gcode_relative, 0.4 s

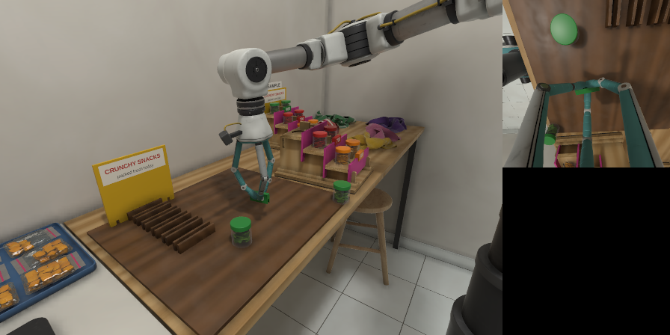R 478 26 71, 0 -5 -100, 84 -54 3, 6, tips 0 -7 197, 6 -1 197, -11 10 199. Base. Camera 103 471 370, 62 -70 -36, -76 -64 -6

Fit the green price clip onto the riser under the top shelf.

G91 G1 X9.4 Y-71.0 Z41.0 A0.8 B0.2 C-16.5 S3.4
